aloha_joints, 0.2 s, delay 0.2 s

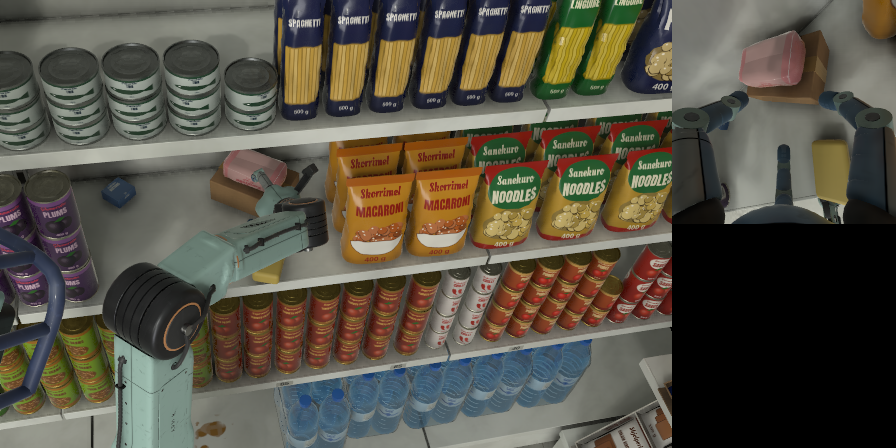R joints 46 1 108 68 51 73, 468 -245 1115, 76 13 -64, -57 -33 -75, 87, tips 0 -52 147, 44 26 147, -44 25 147. Torso joints 192. Camera -486 -88 2234, 61 -19 -77, -21 -97 8
[0.809, 0.026, 1.890, 1.187, 0.883, 1.268, 0.61, 0.000, -0.052, 0.147, 0.044, 0.026, 0.147, -0.044, 0.025, 0.147, 0.192]

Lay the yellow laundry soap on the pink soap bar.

[0.771, -0.119, 2.132, 1.295, 0.617, 1.431, 0.60, 0.000, -0.052, 0.147, 0.044, 0.025, 0.147, -0.044, 0.025, 0.147, 0.192]
